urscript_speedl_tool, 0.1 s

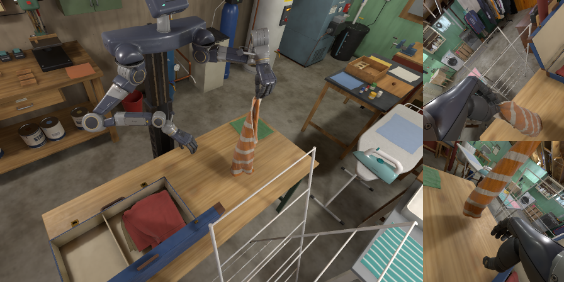R -48 952 819, 17 99 -4, 96 -17 -21, 52, tips 15 13 125, 21 80 126, 4 80 126, -13 81 122, -28 82 109. L 262 581 830, 0 100 0, -39 0 92, 0, tips 15 -37 125, 21 -52 126, 5 -49 126, -13 -47 122, -27 -49 109. Base. Camera 1235, 6 73 68, 100 -9 0

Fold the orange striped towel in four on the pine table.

speedl(in_tool([0.003, 0.003, 0.000, 0.00, 0.00, 0.00]), a=5) # right
rq_move(117) # right
set_thumb([0.000, 0.000, 0.000]) # right
set_index([0.000, 0.000, 0.000]) # right
set_middle([0.000, 0.000, 0.000]) # right
set_ring([0.000, 0.000, 0.000]) # right
set_little([0.000, 0.000, 0.000]) # right
speedl(in_tool([-0.006, 0.001, 0.001, 0.00, 0.00, 0.00]), a=5) # left
rq_move(255) # left
set_thumb([0.000, 0.000, 0.000]) # left
set_index([0.000, 0.000, 0.000]) # left
set_middle([0.000, 0.000, 0.000]) # left
set_ring([0.000, 0.000, 0.000]) # left
set_little([0.000, 0.000, 0.000]) # left
set_base([0.000, 0.000, 0.00])
